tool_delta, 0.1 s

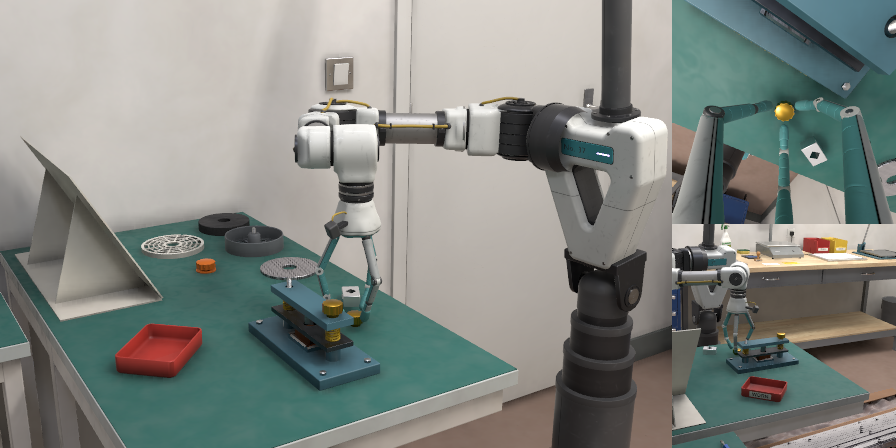R 32 579 1352, 0 100 0, -50 0 87, 39, tips 0 -26 200, 23 13 199, -22 13 199. Camera 607, 0 30 95, 100 1 0

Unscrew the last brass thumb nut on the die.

R509491459500500521501t500500500i500500500m499500501
